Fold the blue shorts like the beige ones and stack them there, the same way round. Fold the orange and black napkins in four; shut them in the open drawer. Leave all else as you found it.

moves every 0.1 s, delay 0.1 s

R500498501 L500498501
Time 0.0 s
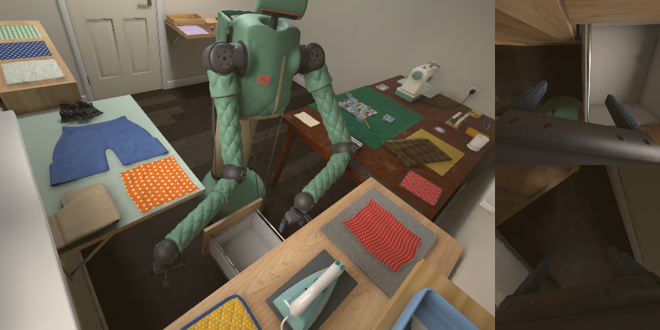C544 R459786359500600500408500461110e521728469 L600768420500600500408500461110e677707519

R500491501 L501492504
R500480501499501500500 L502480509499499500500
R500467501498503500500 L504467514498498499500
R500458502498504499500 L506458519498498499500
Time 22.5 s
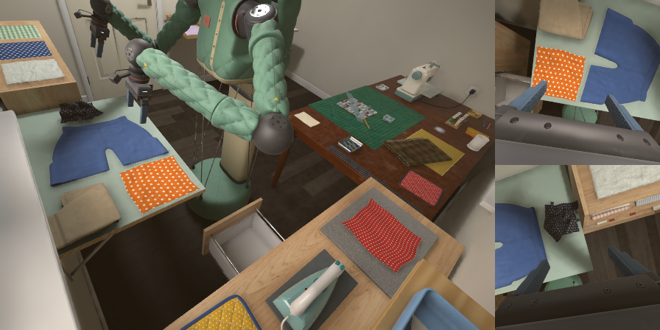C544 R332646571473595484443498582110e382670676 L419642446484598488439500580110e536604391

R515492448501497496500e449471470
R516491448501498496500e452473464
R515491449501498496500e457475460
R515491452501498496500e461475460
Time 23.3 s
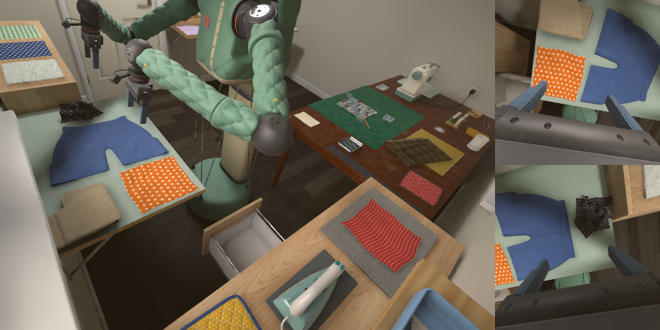C544 R343642535484598489439499579110e350649653 L419642446484598488440500580110e536604391

hold
R500498501
hold
hold
hold
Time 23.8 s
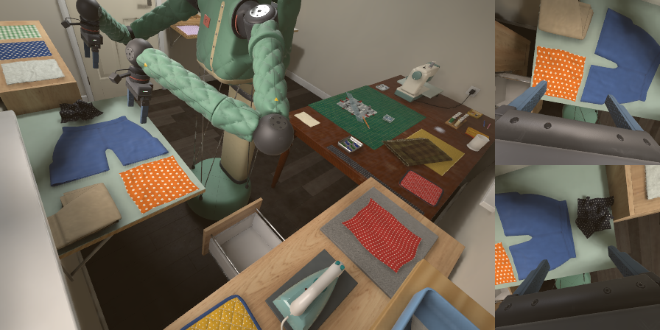C544 R343642535484598488438500579110e349648653 L419642446484598488439500580110e536604391

R501498500
hold
hold
hold
R502504501501496500460e495491504 L502504504500504499460
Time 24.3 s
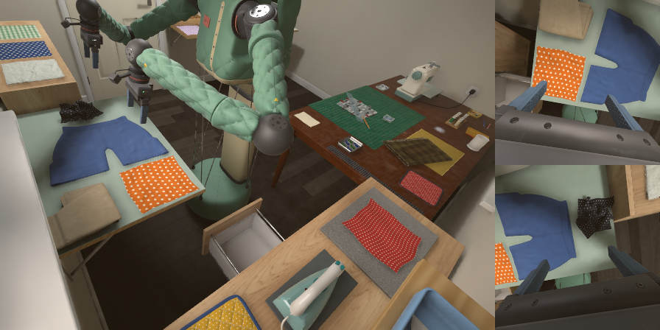C544 R343642535484598488438500579110e349648652 L419642446484598488440500580110e536604391

R505510500501491500460e491481511 L503510508500509499460
R507516500501487500460e490477515 L504516511500513498460
R509520500502484499460e490478514 L504520513499516498460
R509521500502482499468e491478511 L504521514499518498466
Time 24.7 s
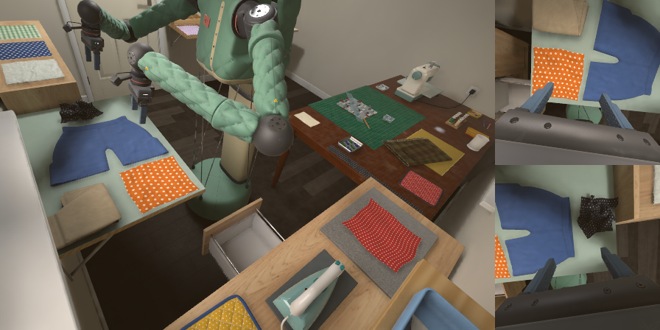C544 R344646535486598488430499571074e346642657 L420646448485598490449501586076e537605392

R509521500502482500500e492481509 L504521514500518498500
R509521500502482500500e496489505 L505521514500517498500
R510522499502482499500 L505522514500517497500
R510521499503482499500 L505521513500518497500
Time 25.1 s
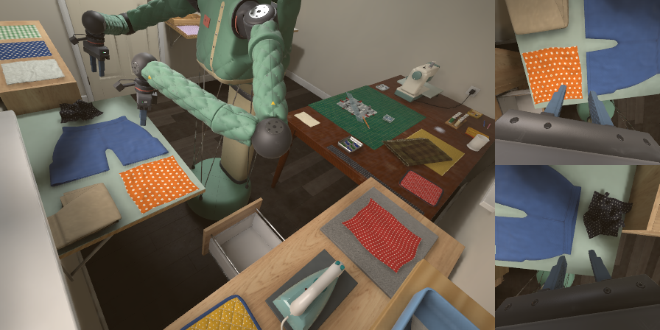C544 R348656534489599488414497551042e343634662 L421656454486599493472503596042e536608393

R509521500503483500500 L505522513500518498500
R509521499502483500500 L505522514499518498500
R510521499502483499500 L505521514499517498500
R510522500502482499500 L505520514500517498500
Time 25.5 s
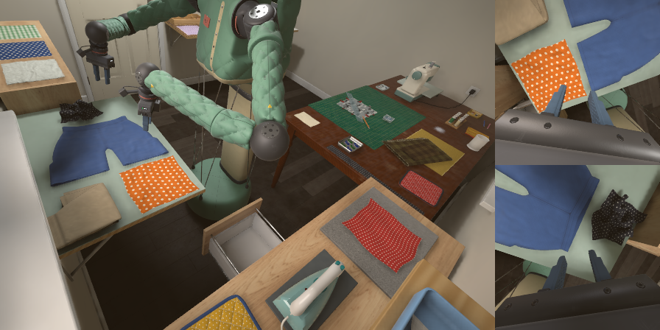C544 R351665534493599489404496527042e344635663 L423665459488599496498504600042e535612394

R510522500502482500500 L505521513500517497500
R509521500502483500500 L505521513500517497500
R509520499503483500500 L505522513500517498500
R509521500503482500500 L505522513499518498500
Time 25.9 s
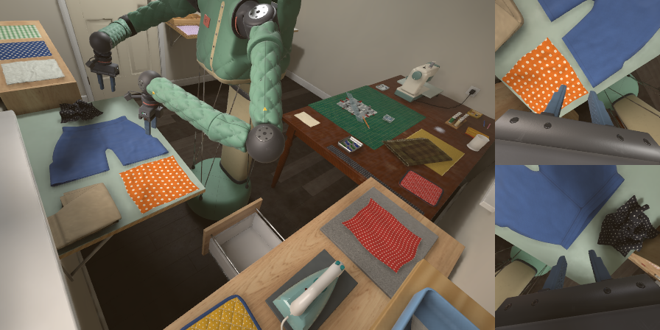C544 R355675534496600491400496502042e345637663 L424675465491600498523504597042e533615395

R509521500502482500500 L505521513499518498500e488505502
R509522500502482499500 L505521513500518497500
R509522500503482499500 L505521513500517497500
R509521500503483500500 L505522514500517498500
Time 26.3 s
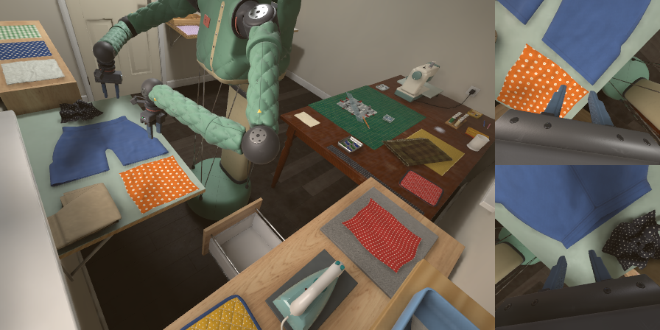C544 R358684533498600494403497476042e346638661 L426684470494600499548503588042e530618396

R509521500502483500500 L505521513500518498500
R509521500502482500500 L506522513499518497500
R509520499502483500500 L505520512499517498500
R508516499502486500500 L504516510500513498500
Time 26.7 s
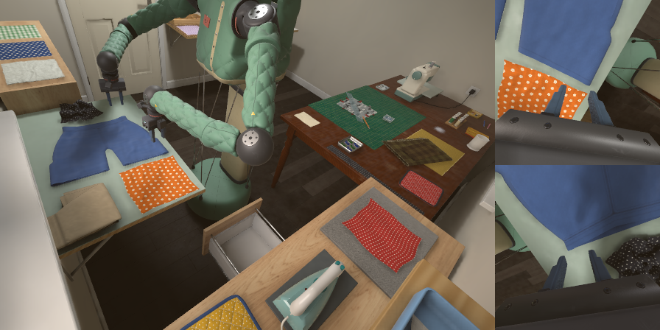C544 R362694533500600498413499452042e346640659 L428694475498600500568501573042e526622397

R506511500501490500500 L504512507500510499500
R503505501501495500500 L503506504
L502501502500502500500
R501499501500500500500
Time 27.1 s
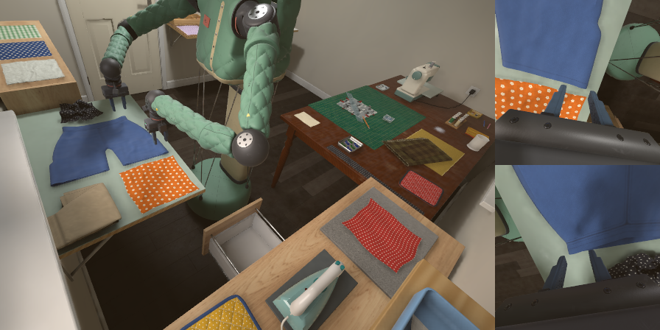C544 R364699533500600500421500439042e346641658 L429700478500600500579500562042e524624398

hold
R500501500 L500501501
R500511500 L499511503
R500523501 L498523504
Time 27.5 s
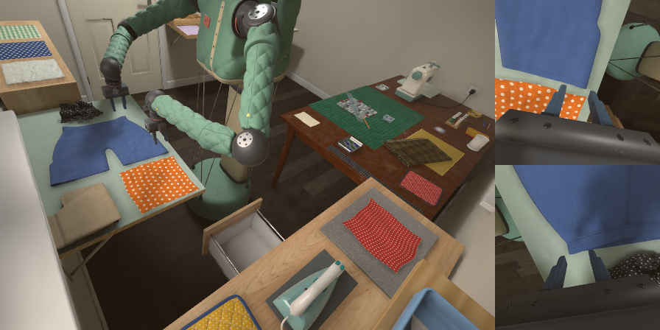C544 R364700533500600500421500439042e346641658 L429700478500600500579500561042e524624398

R501529501 L497530504
R501528500 L497528503
R501517500 L498517503e493507504
hold
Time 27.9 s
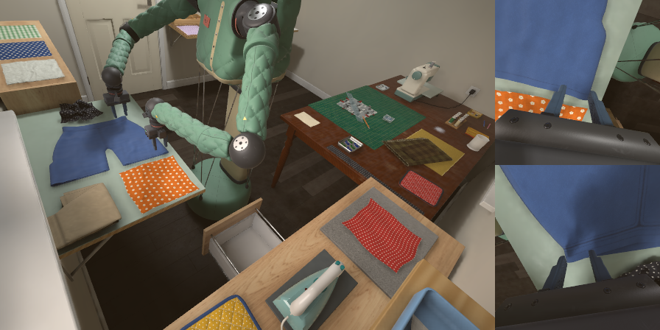C544 R364711533500600500421500439042e349645658 L427711480500600500579500561042e522630401

hold
hold
hold
L501499500
hold
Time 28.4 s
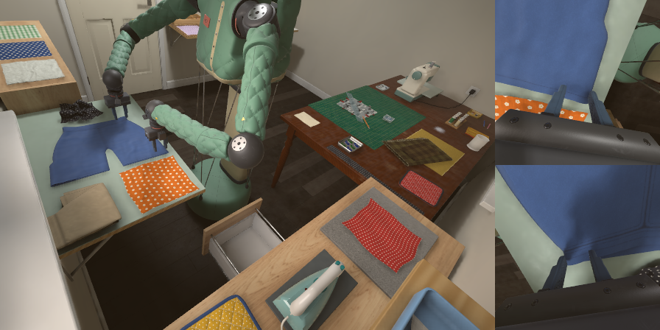C544 R364713533500600500421500439042e349645658 L427713480500600500579500561042e521630401

L502500499
hold
R501499501
hold
hold
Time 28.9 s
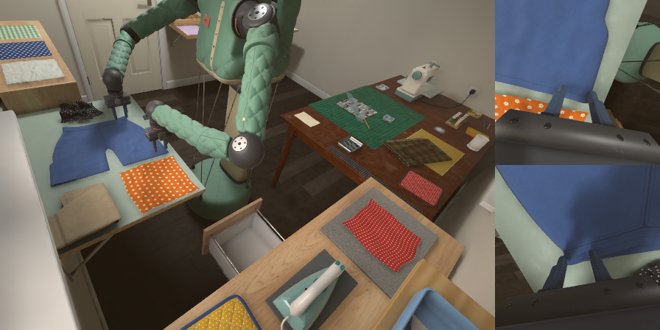C544 R364713533500600500421500439042e349645658 L427713480500600500579500562042e521630401

R501499500
R501500500 L501500501
R501501500 L501501501
R501502500 L501502500
R501502500 L500502500
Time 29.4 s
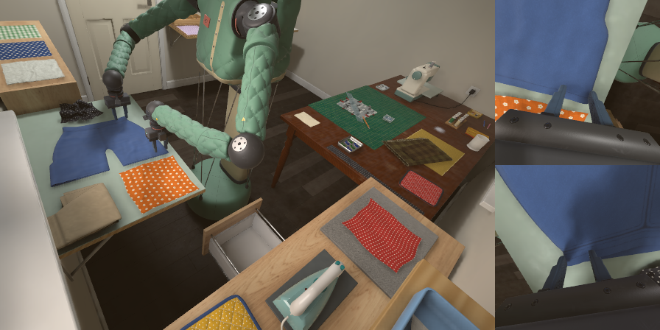C544 R364713533500600500421500439042e349645658 L427713480500600500579500561042e521630401

R501502501 L501502500
R501501501 L501502501
R501501500
R501502500 L501501501
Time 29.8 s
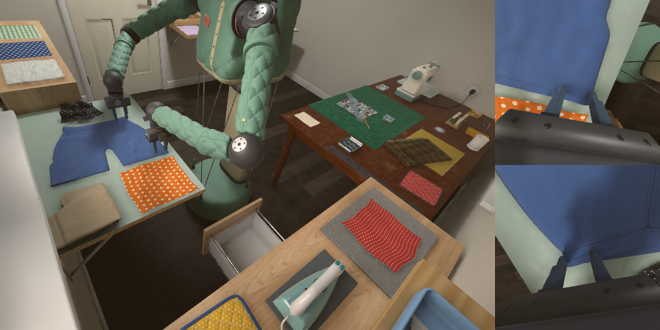C544 R364714533500600500421500439042e349646658 L427715480500600500579500561042e521631401

R501502500 L501502500
R501502501 L501502500
R501501501 L501502500
R501501501
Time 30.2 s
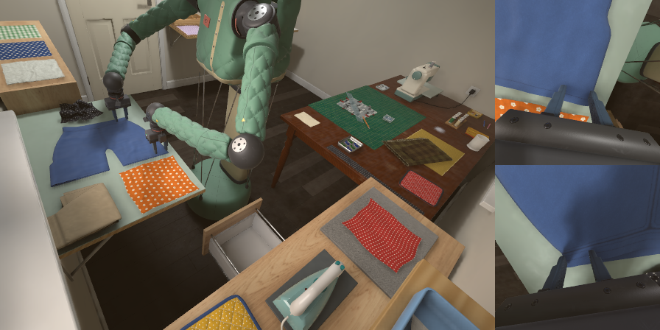C544 R364716533500600500421500439042e350646657 L427716480500600500579500562042e521631402

hold
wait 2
L501500501
R501501500 L501501501
L501501501
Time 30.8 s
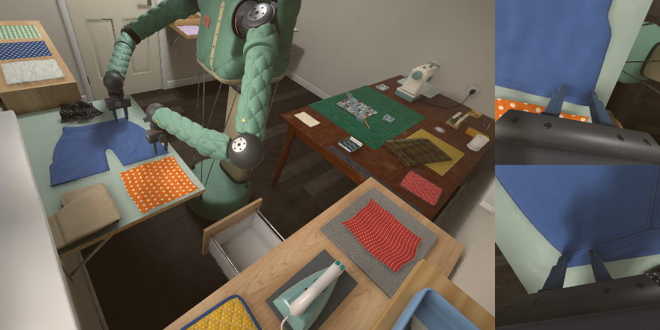C544 R364716533500600500421500439042e350646658 L427716480500600500579500562042e521631402

L501501500
R500501501 L501502500
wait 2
R501502500 L501501501
hold
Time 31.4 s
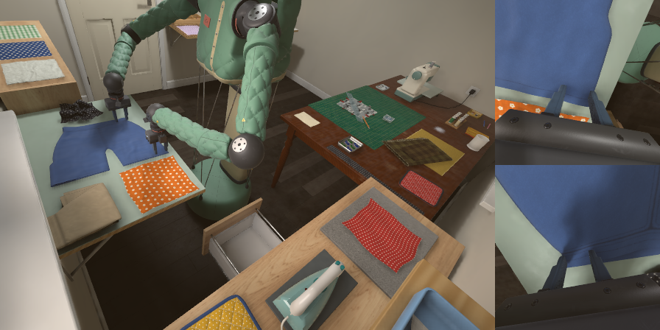C544 R364716533500600500421500439042e350646658 L427716480500600500579500562042e521631402

R501501501
hold
hold
R501501501500500500497 L501501500500500500497
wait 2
R501501501500500500497 L501502501500500499497
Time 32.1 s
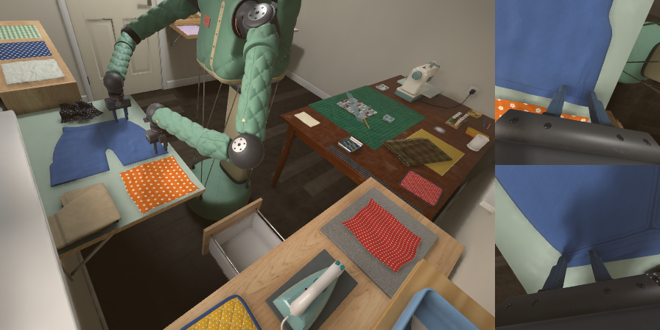C544 R364716533500600500421499439040e350647658 L427716480500600500579501562039e521632402

hold
R501502501500500500497 L501501501500500500497
hold
R501501501501500499497 L502501501501500500497
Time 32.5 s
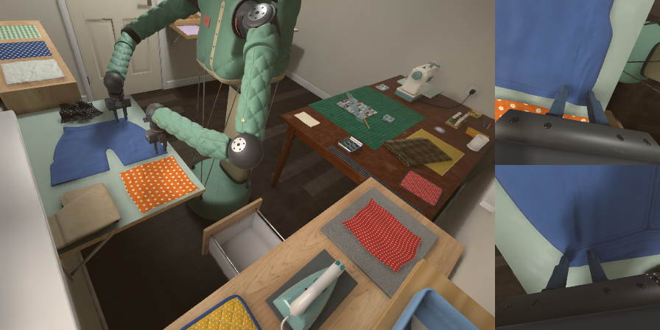C544 R364716533500600499421499439034e350647658 L427716480500600499579500562034e521632402

hold
R501501501500500500497 L502502500500500500497
hold
R501502501500500500497 L502501500500500499497
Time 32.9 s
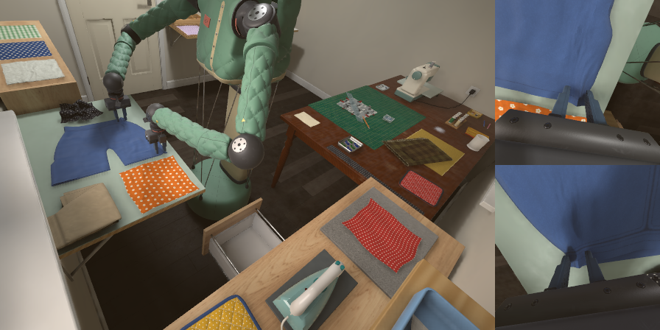C544 R364716533500600499421500439029e350647658 L427717480499600500579500562028e521632402

hold
R501501501501500500497 L501502500500500500497
hold
R501501501500500500497 L502501501500500500497
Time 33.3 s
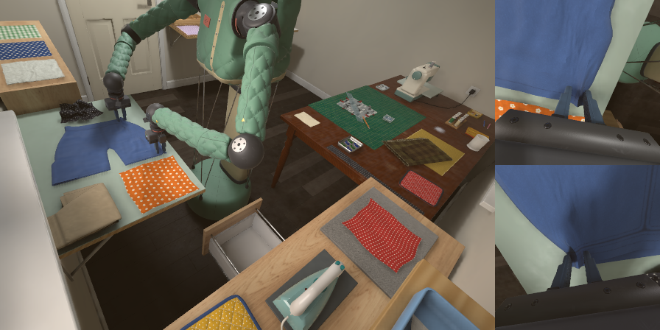C544 R364716533500600499421499438023e350647658 L427717480500600500579500562022e521632402

R501502501
R501502501500500500497 L502502501500500499497
R501501501
R501501501501500500497 L501502500500500500497
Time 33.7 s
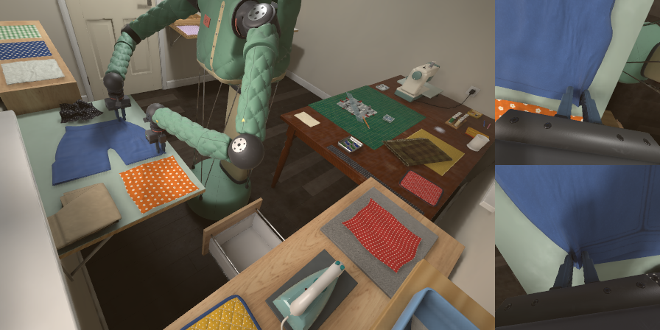C544 R364716533500600499421499438018e350646658 L427717480500600500579500562017e521632402

hold
R501502501500500500497 L502501500500500500497
hold
R501501501500500499497 L502502501500499499497
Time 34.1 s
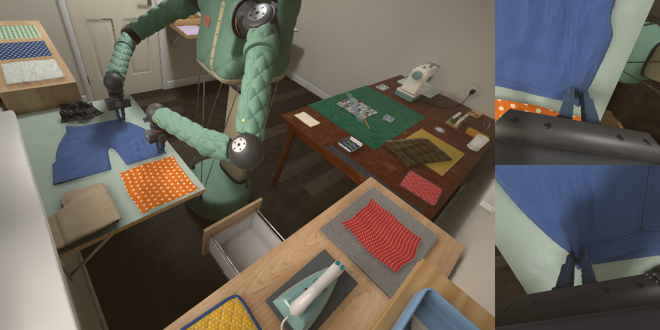C544 R364716533499600499421499438013e350647658 L427716480500600500579501561013e521632402

hold
R501502501501500500497 L501501500500500500497
hold
L501502500500500500497
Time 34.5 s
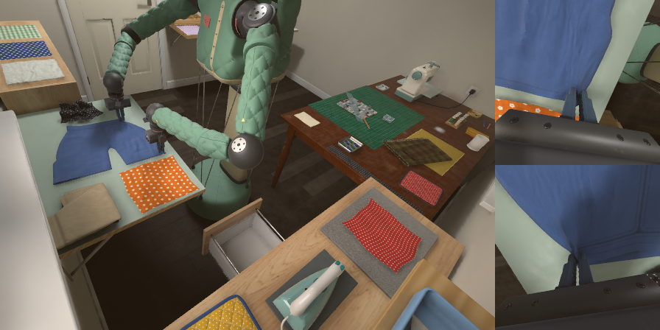C544 R364716533500600499421500438006e350647658 L427716480500600500579500562007e521632402

R501501501
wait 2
R501502501
L502501500500500500508
hold
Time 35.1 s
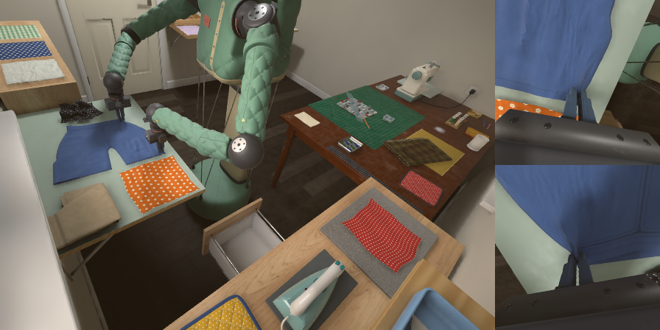C544 R364716533500600500421500438006e350647657 L427716480500600500579500562005e521632402

L501502500
R501501501
hold
hold
R501502501
L501501500
hold
hold
R501501501 L501502500
hold
hold
R501502501 L501501500
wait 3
L501502500
hold
hold
R501497502500500500497 L502497501500500500504
R502492502 L502492501
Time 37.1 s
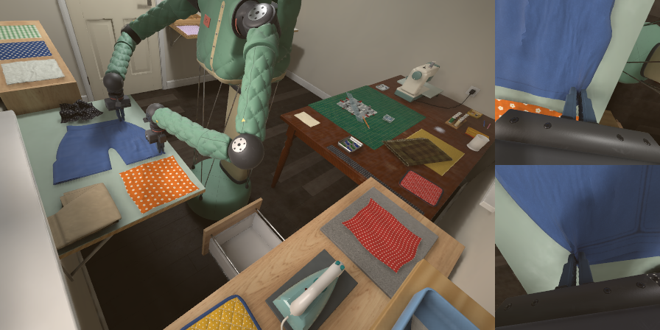C544 R364716533500600500421500438006e350647657 L427716480500600500579500562006e521632402

R503487503 L502486501
R506483505 L504481502
R509485508 L506480504
R512489510501500500504 L507481506
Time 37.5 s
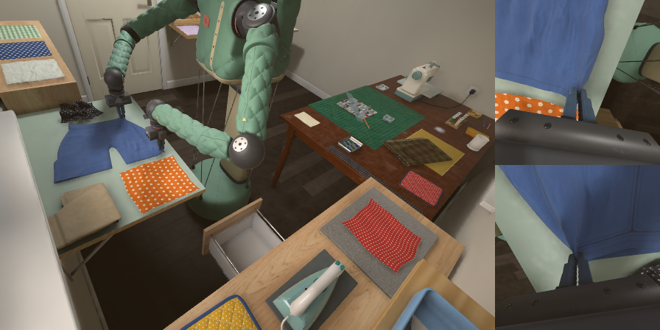C544 R365711534500600500421500438005e349645659 L428711480500600500579500562005e522630401

R514492511 L509484507
R515494511 L512487509
R515496511 L514489510
R515497511 L515491511
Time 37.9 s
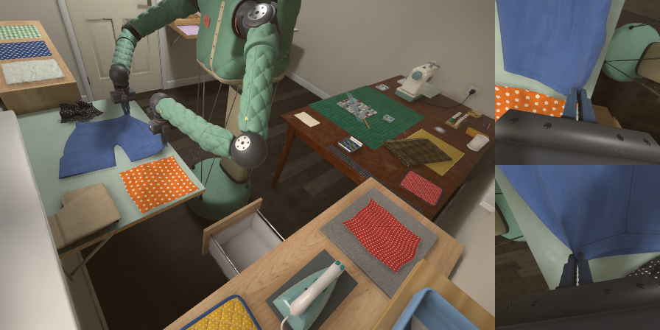C544 R371709539500600500421500439006e350644662 L432705484500600500579500562005e523628400

R516496511 L515492511
R516496512 L515493512
R515497512 L515493512
R515498512 L516494512
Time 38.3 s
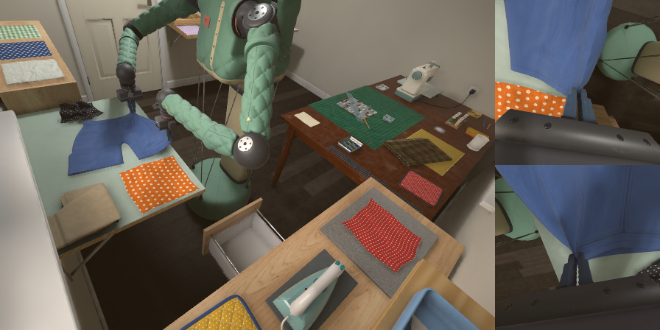C544 R377707544500600500421500438006e351643666 L438702488500600500579500562005e525629400

R516498511 L516495512e501500500
R516497511 L516496512
R515497511 L516496512
R515498512 L516496513
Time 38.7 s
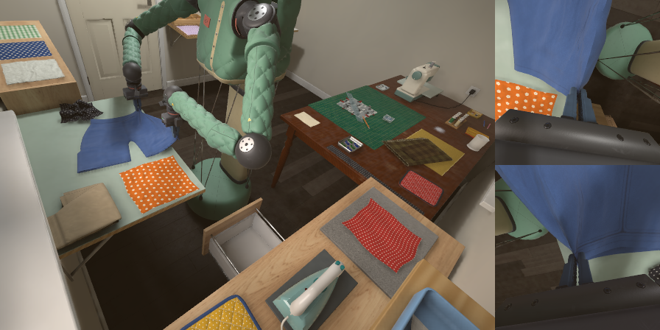C544 R383707548500600500421500438006e353643669 L444700493500600500579500562005e527629400

R516498512 L516497513
R515498512 L516497512
R512498509 L513498509
R509499506 L510499507
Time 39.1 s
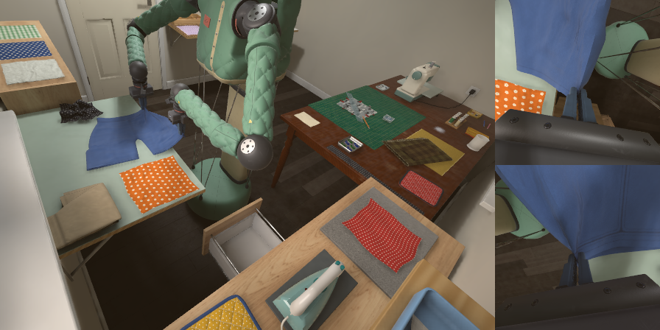C544 R389706553500600500421500438006e354643673 L450699498500600500579500562005e529631401

R506499503 L506500504
hold
R501499501
hold
hold
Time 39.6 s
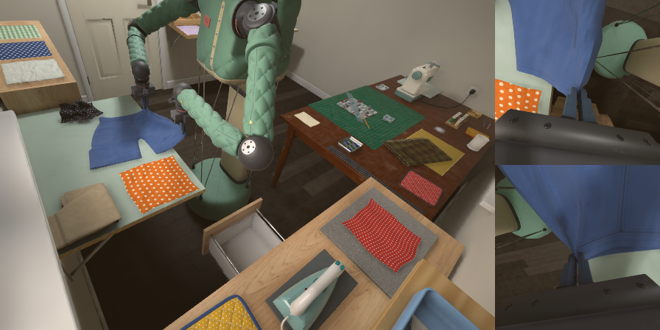C544 R390706554500600500421500439006e355643674 L452699500500600500579500562005e529632402

hold
R502499500
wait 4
R498495499 L497493498
R495491497 L494486496
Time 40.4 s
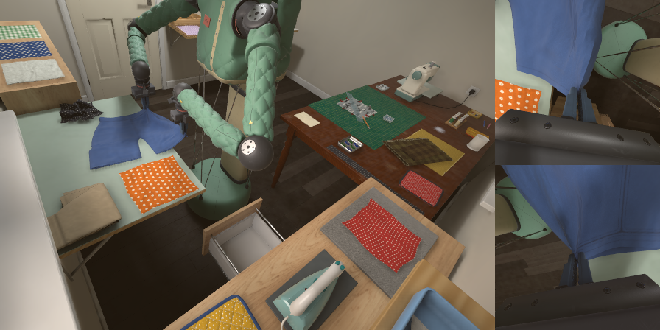C544 R391706554500600500421500438006e355643674 L452699500500600500579500562005e529632402

R492487494 L490479493
R491486493499500500500 L487477492
R490486493 L485477490e488484493
R489487493 L485479490501501499500
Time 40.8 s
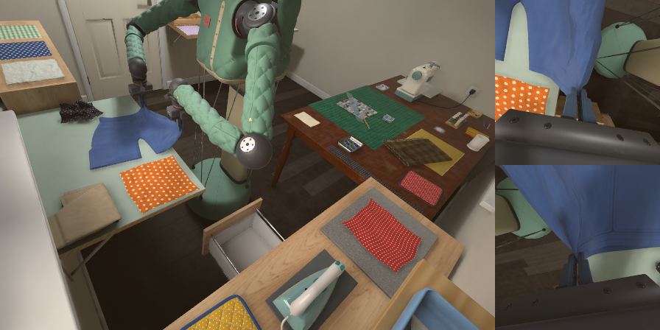C544 R388702552500600500421500438006e353642673 L448692497500600500579500562005e527629400

R490489493501500499500 L483480489
R490491494 L483484489501501499500
R490492494502501497500 L482485489502501497500
R491493494503501496500 L481486489503501496500
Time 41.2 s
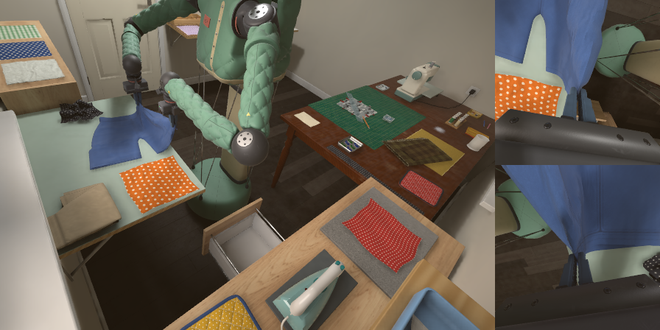C544 R383698549501600500421501438006e351640671 L441684492501600501579498561005e523623398

R491494494503501496500 L480487488503501496500
R490493494503501496500 L480487487503501496500
R491493495503502495500 L479488487503501495500
R492494495503502495500 L479489487503501495500
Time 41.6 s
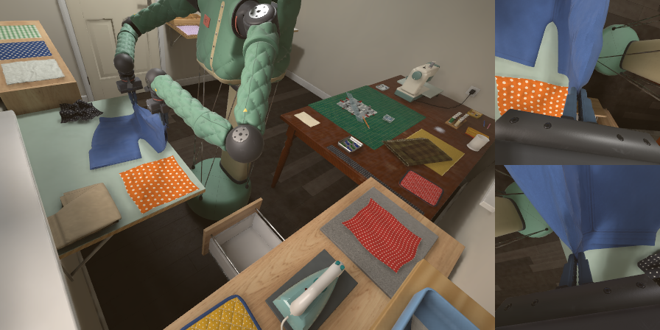C544 R378696546507600505421509440006e349640667 L432679487507600506580491559005e518619397

R492495495503501495500 L478489487503502496500
R491495494503501496500 L478490487503502496500
R491496494503501496500 L479492487503501496500
R491496494504501495500 L478494487503501495500
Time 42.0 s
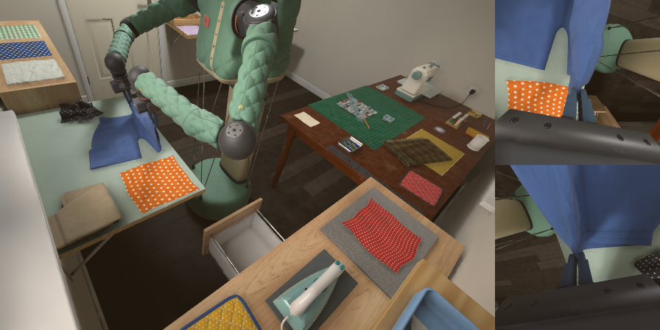C544 R374694544514599509420517442006e347639664 L422675481514598510580483557005e512617396

R491497495504501495500 L479496487503501495500
R491497494503502495500 L479498487503502495500e481496502
R491499494503502495500 L479500487503502496500
R491500495503501495500 L479501488503501496500
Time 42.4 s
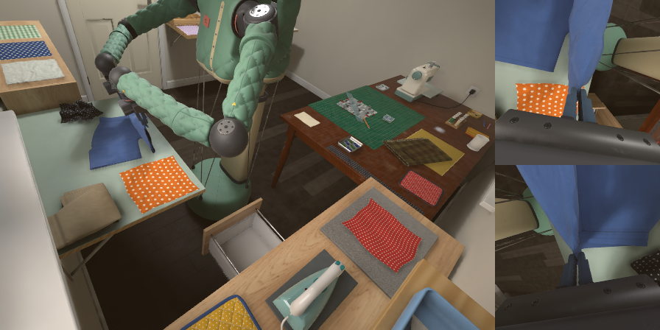C544 R370693541522597513421525445005e346640659 L413674476522597514580474555005e505615397

R491501495504501496500 L479504488503501495500
R491501494504501495500 L479506487503501495500
R491502494503501495500 L479508487503501495500
R490502494503501495500 L479509487503501495500
